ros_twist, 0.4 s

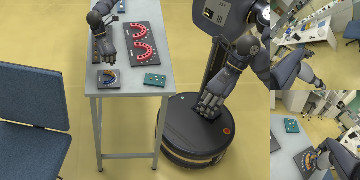R 512 -265 100, 0 4 -100, 17 98 4, 4, tips 15 32 124, 16 58 125, 7 44 69, -10 41 61, -21 40 55. L 534 298 334, 0 0 -100, -100 0 0, 96, tips 15 12 123, 21 -106 124, 4 -106 125, -13 -107 122, -28 -104 102. Base. Camera 1223 611 1178, -47 -46 -75, -73 69 3

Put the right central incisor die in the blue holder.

right_twist: {linear: {x: 0.026, y: 0.058, z: -0.033}, angular: {x: 0.02, y: 0.00, z: 1.17}}
right_gripper: {position: 0.000}
right_thumb: {thumb_x: 0.000, thumb_y: 0.000, thumb_z: 0.000}
right_index: {index_x: 0.000, index_y: 0.000, index_z: 0.000}
right_middle: {middle_x: 0.000, middle_y: 0.000, middle_z: 0.000}
right_ring: {ring_x: 0.000, ring_y: 0.000, ring_z: 0.000}
right_little: {little_x: 0.000, little_y: 0.000, little_z: 0.000}
left_twist: {linear: {x: 0.000, y: 0.000, z: 0.000}, angular: {x: 0.00, y: 0.00, z: 0.00}}
left_gripper: {position: 0.096}
left_thumb: {thumb_x: 0.000, thumb_y: 0.000, thumb_z: 0.000}
left_index: {index_x: 0.000, index_y: 0.000, index_z: 0.000}
left_middle: {middle_x: 0.000, middle_y: 0.000, middle_z: 0.000}
left_ring: {ring_x: 0.000, ring_y: 0.000, ring_z: 0.000}
left_little: {little_x: 0.000, little_y: 0.000, little_z: 0.000}
cmd_vel: {linear: {x: 0.000, y: 0.000}, angular: {z: 0.000}}
